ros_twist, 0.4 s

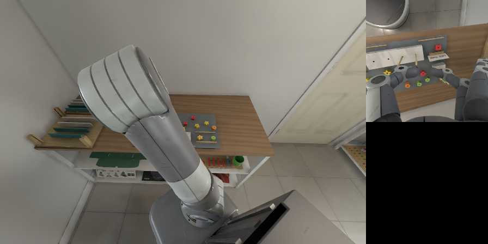R 545 -13 197, 13 14 -98, 68 70 19, 25, tips 0 -30 157, 30 120 161, 0 18 160, -30 124 157. Base. Head -33 49. Camera 5 114 788, 55 -36 -75, -55 -84 0

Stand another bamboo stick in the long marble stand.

twist: {linear: {x: -0.010, y: 0.019, z: 0.003}, angular: {x: -0.07, y: 0.04, z: 0.73}}
gripper: {position: 0.016}
thumb: {thumb_x: 0.000, thumb_y: 0.016, thumb_z: 0.000}
index: {index_x: 0.000, index_y: 0.000, index_z: 0.000}
middle: {middle_x: 0.000, middle_y: 0.000, middle_z: 0.000}
ring: {ring_x: 0.000, ring_y: 0.000, ring_z: 0.000}
cmd_vel: {linear: {x: 0.000, y: 0.000}, angular: {z: 0.000}}
head: {pan: 0.00, tilt: 0.00}
